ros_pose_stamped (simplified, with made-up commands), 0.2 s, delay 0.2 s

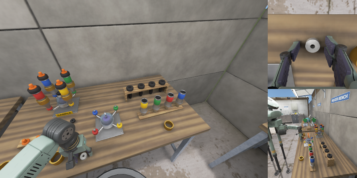R 479 166 20, 0 0 -100, 0 100 0, 56. Base. Head -17 40. Camera 237 -24 597, 73 -22 -64, -29 -96 0
pose: {position: {x: 0.4790, y: 0.1656, z: 0.0202}, orientation: {x: 0.000, y: 1.000, z: 0.000, w: 0.001}}
gripper: {position: 0.0560}
base: {forward: 0.0000, left: 0.0000, turn_left: 0.000}
head: {pan: -0.291, tilt: 0.698}

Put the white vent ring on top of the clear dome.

pose: {position: {x: 0.4790, y: 0.1657, z: 0.0203}, orientation: {x: -0.001, y: 1.000, z: 0.000, w: 0.001}}
gripper: {position: 0.0250}
base: {forward: -0.0002, left: 0.0002, turn_left: 0.000}
